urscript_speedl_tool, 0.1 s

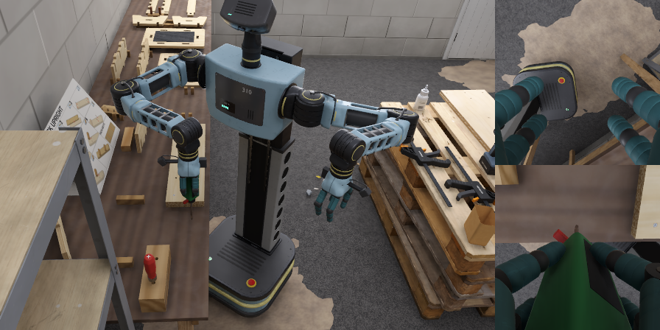R -140 897 936, 0 100 1, -6 -1 100, 18, tips 20 -17 129, 19 17 130, -19 17 130, -19 -18 130. L 276 826 803, 0 100 0, -65 0 -76, 54, tips 19 35 131, 19 -35 131, -19 -35 131, -19 35 131. Base. Camera 1105, 3 65 76, 100 -5 0

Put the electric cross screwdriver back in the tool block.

speedl(in_tool([0.000, 0.000, 0.000, 0.00, 0.00, 0.00]), a=5) # right
rq_move(249) # right
set_thumb([0.000, 0.000, 0.000]) # right
set_index([0.000, 0.000, 0.000]) # right
set_middle([0.000, 0.000, 0.000]) # right
set_ring([0.000, 0.000, 0.000]) # right
speedl(in_tool([0.000, 0.000, 0.000, 0.00, 0.00, 0.00]), a=5) # left
rq_move(130) # left
set_thumb([0.000, 0.000, 0.000]) # left
set_index([0.000, 0.000, 0.000]) # left
set_middle([0.000, 0.000, 0.000]) # left
set_ring([0.000, 0.000, 0.000]) # left
set_base([0.165, 0.091, 0.07])
